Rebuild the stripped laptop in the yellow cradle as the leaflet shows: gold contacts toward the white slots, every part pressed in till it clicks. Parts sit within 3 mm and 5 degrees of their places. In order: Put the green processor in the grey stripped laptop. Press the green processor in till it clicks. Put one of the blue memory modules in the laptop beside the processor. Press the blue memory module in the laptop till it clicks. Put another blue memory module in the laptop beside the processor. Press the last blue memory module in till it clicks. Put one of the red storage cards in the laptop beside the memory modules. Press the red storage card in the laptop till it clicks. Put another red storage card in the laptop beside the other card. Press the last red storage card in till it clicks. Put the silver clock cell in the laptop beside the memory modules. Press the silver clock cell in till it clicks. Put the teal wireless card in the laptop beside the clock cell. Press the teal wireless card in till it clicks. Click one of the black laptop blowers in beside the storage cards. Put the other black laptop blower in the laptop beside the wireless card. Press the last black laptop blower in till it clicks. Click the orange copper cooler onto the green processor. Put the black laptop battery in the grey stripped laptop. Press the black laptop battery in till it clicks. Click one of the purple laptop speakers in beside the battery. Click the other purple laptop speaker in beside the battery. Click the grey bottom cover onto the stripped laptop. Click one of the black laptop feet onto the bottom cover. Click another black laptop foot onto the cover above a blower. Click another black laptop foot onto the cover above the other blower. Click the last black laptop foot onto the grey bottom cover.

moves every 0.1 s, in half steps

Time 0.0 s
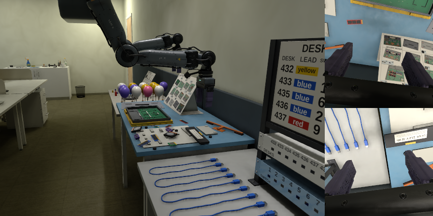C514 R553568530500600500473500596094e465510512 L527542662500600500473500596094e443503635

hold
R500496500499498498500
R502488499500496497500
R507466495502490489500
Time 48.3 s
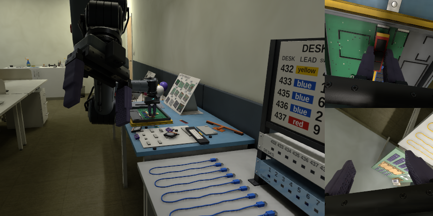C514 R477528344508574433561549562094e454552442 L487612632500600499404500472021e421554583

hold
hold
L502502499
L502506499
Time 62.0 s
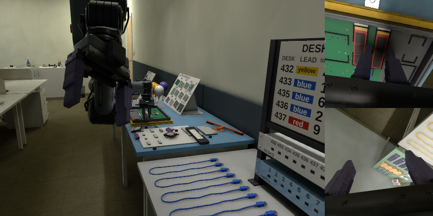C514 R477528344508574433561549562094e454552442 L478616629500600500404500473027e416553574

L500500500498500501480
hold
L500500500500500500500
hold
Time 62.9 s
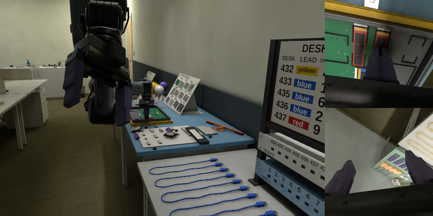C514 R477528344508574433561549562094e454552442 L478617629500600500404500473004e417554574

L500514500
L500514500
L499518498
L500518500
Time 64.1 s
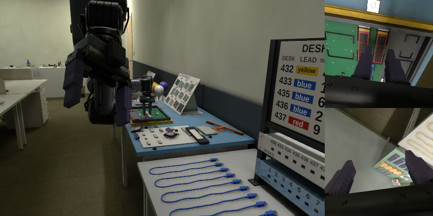C514 R477528344508574433561549562094e454552442 L480609626500600500403500477032e409553583

L543494413500524500500e490496527
L550498401500530500500e501498522
L552500394500532500500e514502520
L555500392499532498500e526504516
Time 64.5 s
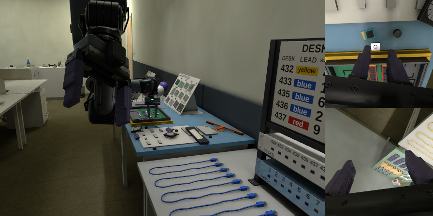C514 R477528344508574433561549562094e454552442 L490608604500600501400500498032e409552589

L555500394497532500500
L550500401498530501500
L541504419500524500500
L530510442499518498500
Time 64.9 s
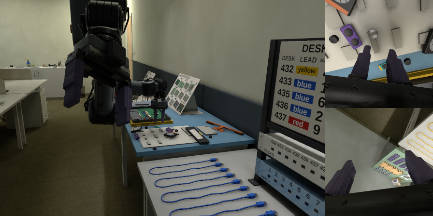C514 R477528344508574433561549562094e454552442 L500608583499600501402499520032e417553592

L517514468
L506514488
hold
L500502500500502500500
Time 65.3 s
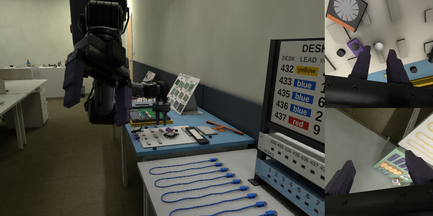C514 R477528344508574433561549562094e454552442 L502611579500600500403500524032e419554588

hold
hold
L498506501
L498512501
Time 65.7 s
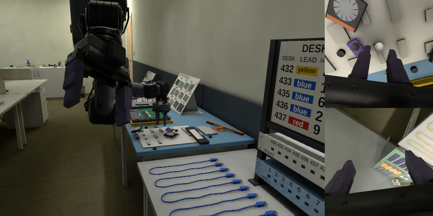C514 R477528344508574433561549562094e454552442 L502611579500600500403500524032e419554587

L499522498
L502530499
L500532500
L500526500502500499500
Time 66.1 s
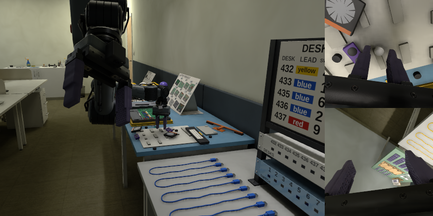C514 R477528344508574433561549562094e454552442 L502617579500600500403500524032e419554580

L500518500
L501508502
hold
L500500500
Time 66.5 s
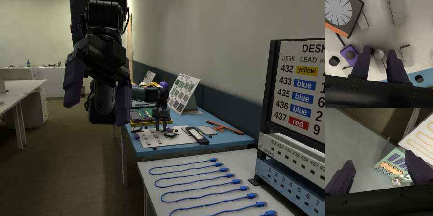C514 R477528344508574433561549562094e454552442 L502620579500600501403500524032e418554577

L500500500500500500484
hold
L500500500
hold
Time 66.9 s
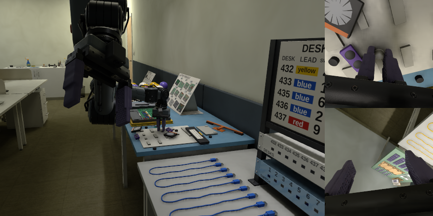C514 R477528344508574433561549562094e454552442 L502620579500600501403500524019e418554577

hold
hold
L497492507500502500496
L493480517500504500500
L484462543500510500500
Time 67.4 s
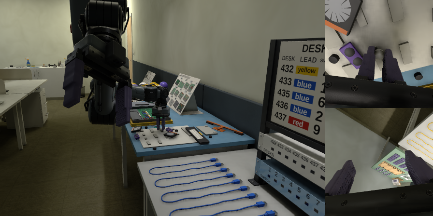C514 R477528344508574433561549562094e454552442 L501618581500600501403500526018e417554579

L474448567500518500500
L466454590498524501500
L461470604498528501500
L459486608500530500500
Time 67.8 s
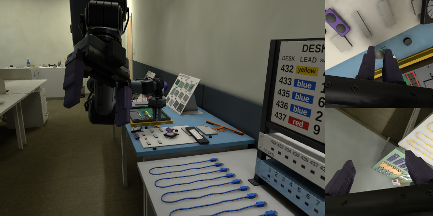C514 R477528344508574433561549562094e454552442 L495608600500600500409501542018e410553585

L457496609501530502500
L459500611501530502500
L460502612502530499500
L459502611502530499500
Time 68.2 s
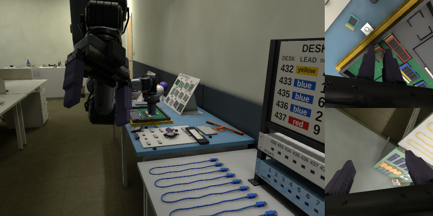C514 R477528344508574433561549562094e454552442 L486608624501600499422501562018e411553578

L457502609501530502500
L458500613501530502500
L458500613503528500500
L459500611502528499500
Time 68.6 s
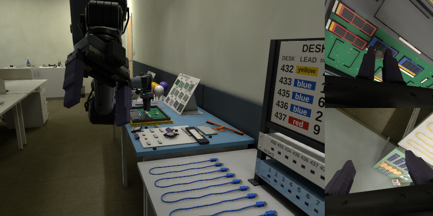C514 R477528344508574433561549562094e454552442 L476608649500600500437500578018e420554580

L459500611500530500500
L460500612501530502500
L460498612503530500500
L461500607502528499500
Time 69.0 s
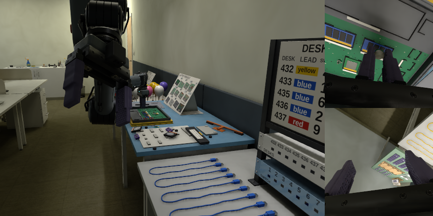C514 R477528344508574433561549562094e454552442 L467608673500600499457500590018e430553592

L464502597502526499500
L473510576503520500500
L480518551501514502500
L490520524
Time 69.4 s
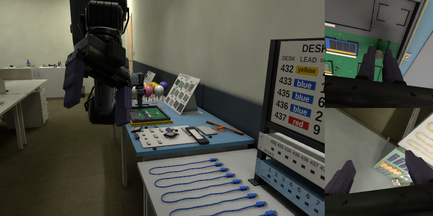C514 R477528344508574433561549562094e454552442 L461610690500600500472500596018e434550604

L497514510
L500508500
hold
L500500500
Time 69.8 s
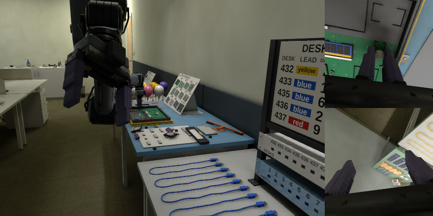C514 R477528344508574433561549562094e454552442 L460612691500600500473500596018e434549605

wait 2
L500502500
L498506501
L498512501
L498516501500502500500
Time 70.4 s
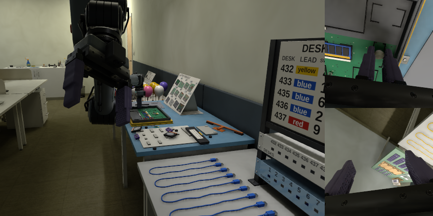C514 R477528344508574433561549562094e454552442 L460613691500600500472500596018e434549605

L500516500
L500516500
L500514500
L500512500
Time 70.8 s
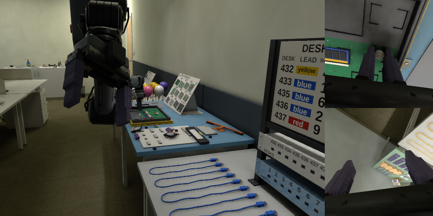C514 R477528344508574433561549562094e454552442 L460617691500600500473500596018e434549606

L500508500
L500504500502500499510
L500500500500500500506
L500500500500500500500
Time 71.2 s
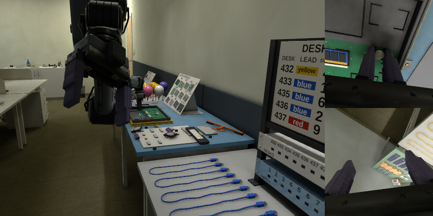C514 R477528344508574433561549562094e454552442 L460618691500600500473500596018e435549606

hold
hold
hold
hold
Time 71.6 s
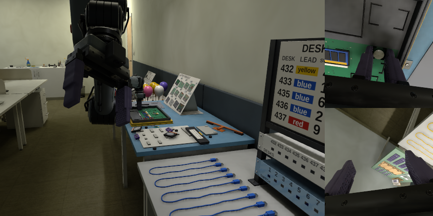C514 R477528344508574433561549562094e454552442 L460618691500600500473500596024e435549606

L500494500
L500486500
hold
hold
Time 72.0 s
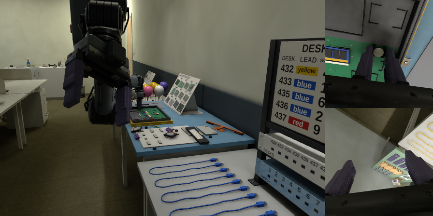C514 R477528344508574433561549562094e454552442 L460616692500600500473500596024e434549605

hold
hold
L500500500500500500483
hold
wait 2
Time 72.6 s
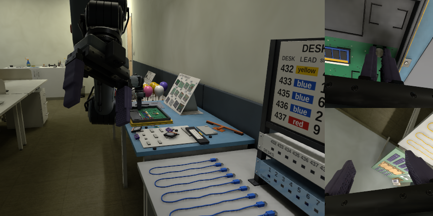C514 R477528344508574433561549562094e454552442 L460616691500600500473500596006e434549605

hold
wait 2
L500504500
L500508500
L500512500
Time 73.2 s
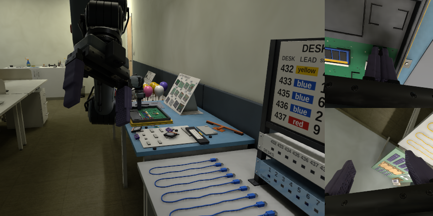C514 R477528344508574433561549562094e454552442 L460617691500600500473500596005e434549605

L500514500
L499518498
L499520498
hold
hold
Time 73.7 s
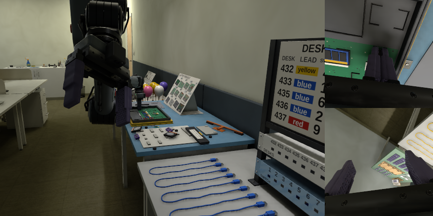C514 R477528344508574433561549562094e454552442 L460617691500600500473500596005e435549605

hold
L500500500
L500482500500500500537
L502458496500498500500
L506448488502492499500
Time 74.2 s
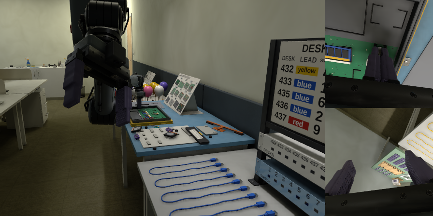C514 R477528344508574433561549562094e454552442 L460613691500600500473500596005e434550605

L517464461500478500500
L526484433498462501500
L537496410500448500500
L543500395500438500500
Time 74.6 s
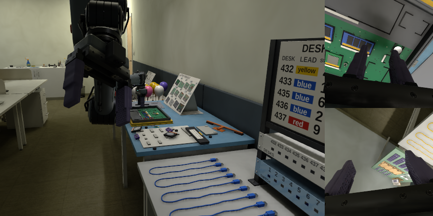C514 R477528344508574433561549562094e454552442 L466608678500600500448500585042e431553595

L546502389498434501500
L546502389500434500500e459504460
L546502389500434500500e457502471
L546502389497434500500e459500480
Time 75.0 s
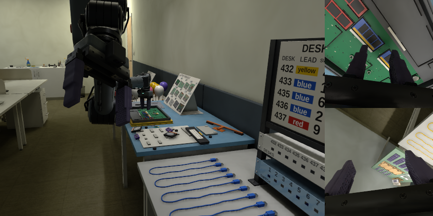C514 R477528344508574433561549562094e454552442 L476608653500600501413499549042e422554585

L546500389497434500500
L546500389500434500500
L546502389500434500500
L544502390497436500500
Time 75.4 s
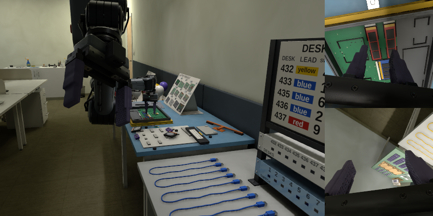C514 R477528344508574433561549562094e454552442 L485608628500600501400500501042e414553585

L545502394499438498500
L542508404500442500500
L532520428500456500500
L521530453500472500500
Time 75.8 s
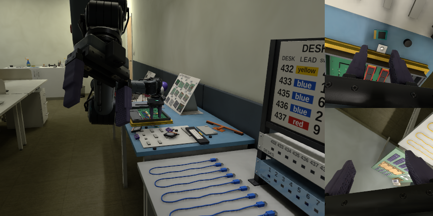C514 R477528344508574433561549562094e454552442 L494610608500600501408500460042e415553589

L510526476497486500500
L504516492
L501508502500500500500
hold
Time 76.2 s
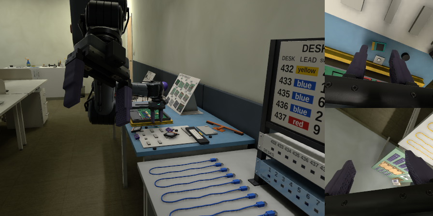C514 R477528344508574433561549562094e454552442 L495614604500600500411500454042e418554582

hold
L498504501
L500512500502500499500
L500522500
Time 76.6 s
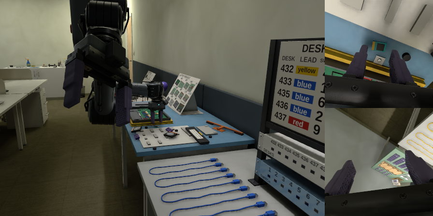C514 R477528344508574433561549562094e454552442 L495616604501600500411501454042e418554580

L500530500
L501530502
L500526500
L500516500
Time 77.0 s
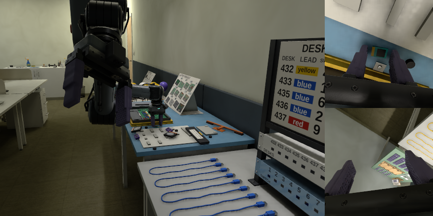C514 R477528344508574433561549562094e454552442 L495622604501600500411501454042e422554569

L499508498
hold
L500502500
L500500500500500500483
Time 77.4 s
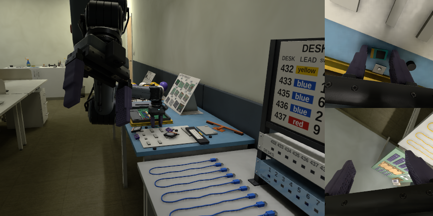C514 R477528344508574433561549562094e454552442 L495623604501600501411501454042e423553567

L500500500
hold
hold
hold
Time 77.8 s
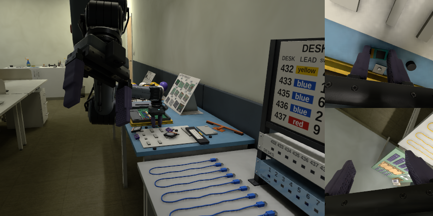C514 R477528344508574433561549562094e454552442 L495623604501600501411501454029e423553567

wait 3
L500500500500500500494
hold
hold
L501490502
L499478506500502500500
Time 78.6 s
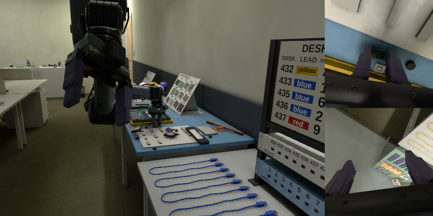C514 R477528344508574433561549562094e454552442 L495621604501600501411501454029e422554568

L495454521500510500500
L488436538500520500500e457498595
L478440570498538501500
L470456595498556501500
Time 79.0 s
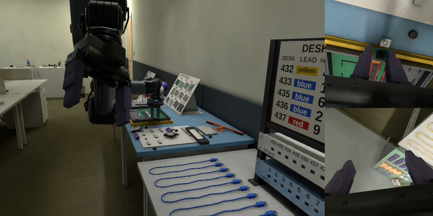C514 R476528344508574433561549562094e454552442 L492610616501600500403501475029e415553585

L466478610498566501500
L464494619501568502500
L462500623501568502500
L462500623500570500500
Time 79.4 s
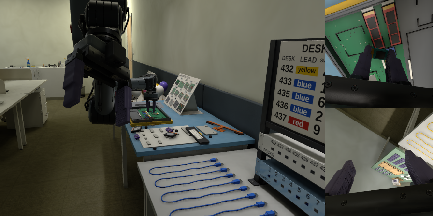C514 R477528344508574433561549562094e454552442 L484608642500600499404500527029e419554584

L462500623502570499500
L464500622503570500500
L462500623503570500500
L463498624502568499500
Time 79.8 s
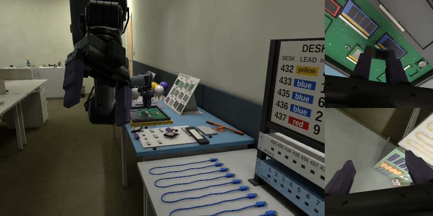C514 R477528344508574433561549562094e454552442 L476608669500600499431501572029e430553590

L466498620502566499500
L467500612503564500500
L473510590503552500500
L480518566502536499500
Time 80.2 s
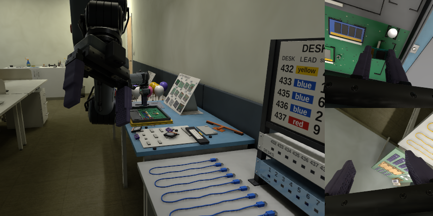C514 R477528344508574433561549562094e454552442 L470609689500600500464500593029e436549605

L490520534502520499500
L497514512
L501508502501502502500
hold
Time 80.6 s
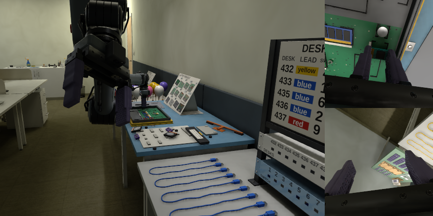C514 R477528344508574433561549562094e454552442 L469612694500600500473500596029e437548609

hold
hold
L500504500
L500506500
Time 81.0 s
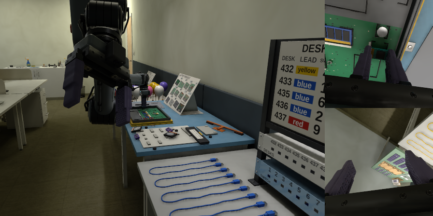C514 R477528344508574433561549562094e454552442 L468613694500600500473500596029e437547609

L500510500499500498500
L500514500
L500516500
L500516500
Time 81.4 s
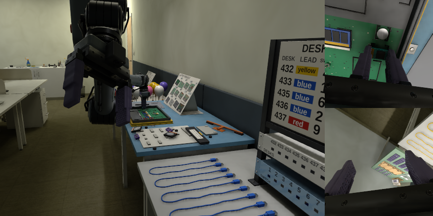C514 R477528344508574433561549562094e454552442 L468616694501600499473501596029e438547610

L498514501
L500512500
hold
L500502500500500500510
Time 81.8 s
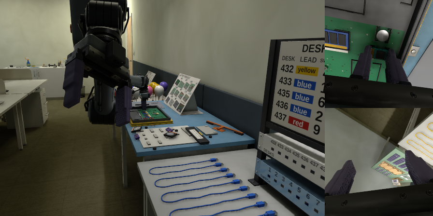C514 R477528344508574433561549562094e454552442 L468618694501600499473501596029e438547610

L500502500500500500506
hold
hold
L499500498
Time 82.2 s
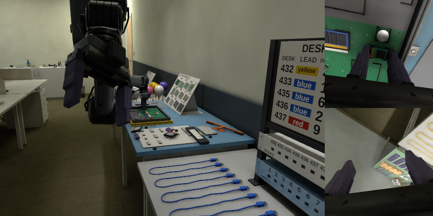C514 R477528344508574433561549562094e454552442 L468618694501600499473501596035e438547610

L500494500
L500488500
hold
hold
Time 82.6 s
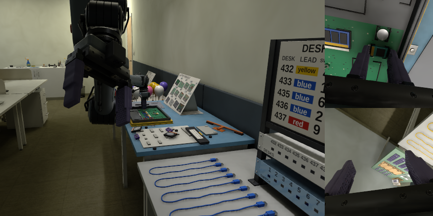C514 R477528344508574433561549562094e454552442 L468616694501600499473501596035e438547610

hold
L500500500500500500472
hold
hold
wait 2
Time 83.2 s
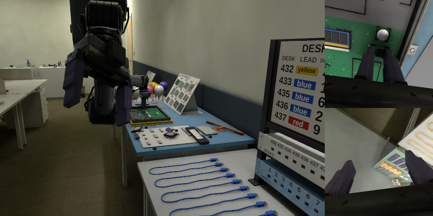C514 R477528344508574433561549562094e454552442 L468616694501600499473501596014e438547610

hold
hold
hold
L500502500
L498506501
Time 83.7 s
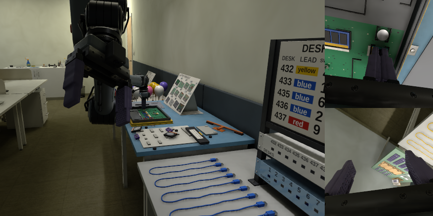C514 R477528344508574433561549562094e454552442 L468617694501600499473501596004e438547610

L498510501501500502500
L500514500
L500516497
L499520498
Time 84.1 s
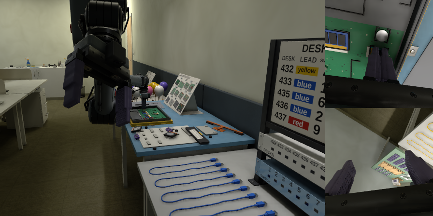C514 R477528344508574433561549562094e454552442 L468618694500600500473500596004e437547610

hold
hold
L500500500
L500480500500500500540
